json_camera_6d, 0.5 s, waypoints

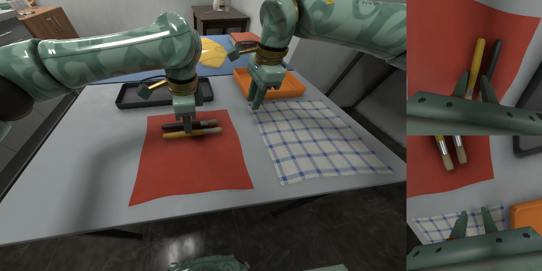R 156 -106 423, 0 63 77, -12 -77 63, 32. L -46 -32 407, 0 63 78, -12 -77 63, 29. Base. Camera 348, 0 -63 -78
{"right": {"position": [0.156, -0.106, 0.423], "rotation": [-0.992, 0.093, -0.081, -0.124, -0.768, 0.629], "gripper": 0.032}, "left": {"position": [-0.046, -0.032, 0.407], "rotation": [-0.992, 0.098, -0.075, -0.124, -0.769, 0.627], "gripper": 0.029}, "base": [0.000, 0.000, 0.000]}

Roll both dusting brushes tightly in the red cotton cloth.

{"right": {"position": [0.099, -0.114, 0.443], "rotation": [-0.992, 0.094, -0.081, -0.124, -0.768, 0.629], "gripper": 0.033}, "left": {"position": [-0.124, -0.080, 0.429], "rotation": [-0.992, 0.100, -0.074, -0.124, -0.771, 0.625], "gripper": 0.034}, "base": [0.000, 0.000, 0.000]}
